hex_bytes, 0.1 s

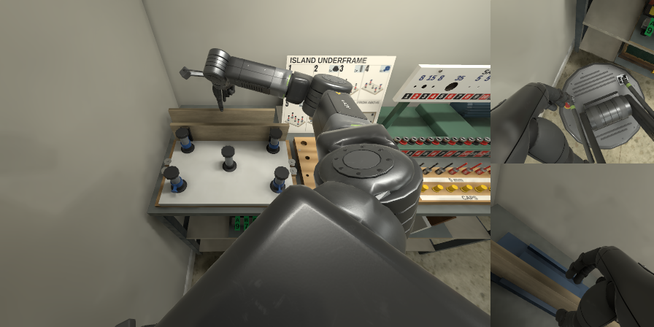R -89 461 622, 1 100 0, -1 0 100, 45, tips 14 17 125, 24 76 125, 6 77 126, -10 40 65, -21 40 59. L -177 628 -106, 68 71 -17, 56 -66 -51, 96, tips 15 12 123, 21 -106 124, 4 -106 125, -13 -107 122, -28 -104 102. Base. Head -46 54. Camera 1417, 1 82 58, 100 -1 0

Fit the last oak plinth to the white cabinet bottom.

80F82C819800800800891800800800800800800800800800800800800800800800800800800800800800000800800800800800800800800800800800800800800800800800800800800
